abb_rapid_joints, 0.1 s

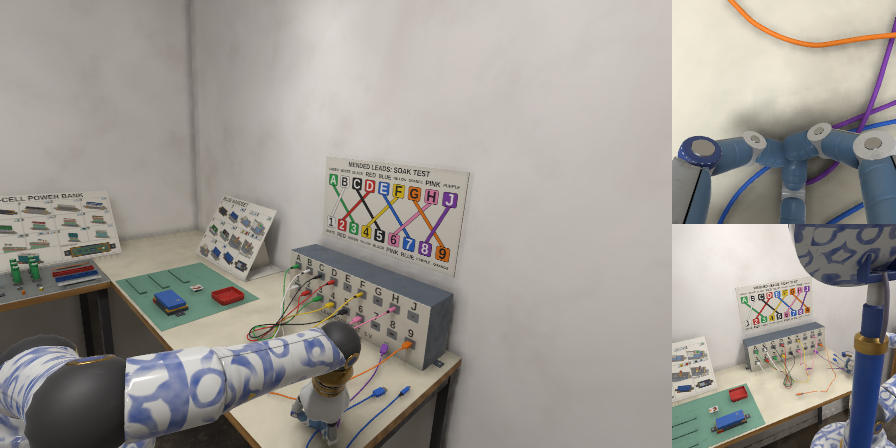R joints -87 -67 -99 98 -49 70 45, 439 -270 5, 16 30 -94, 66 -74 -13, 0, tips 0 -4 133, 10 2 133, 1 8 131. Torso joints 426. Base. Camera 29 -677 561, 70 67 -24, 70 -71 6
MoveAbsJ [-86.7,-67.1,-99.3,97.7,-49.3,69.8,44.6], vmax, fine, tool0;
g_MoveTo 0.0;
Set_thumb [0.0,-4.2,132.7];
Set_index [10.2,1.9,132.7];
Set_middle [1.2,8.0,131.2];
Set_torso [426.2];
Set_base [0.0,0.0,0.0];

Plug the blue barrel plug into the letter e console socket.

MoveAbsJ [-83.0,-66.5,-98.8,101.3,-48.9,69.4,44.1], vmax, fine, tool0;
Set_thumb [0.0,2.1,127.7];
Set_index [-1.6,-0.7,125.5];
Set_middle [5.1,-3.2,125.2];
Set_base [-0.2,0.0,0.0];
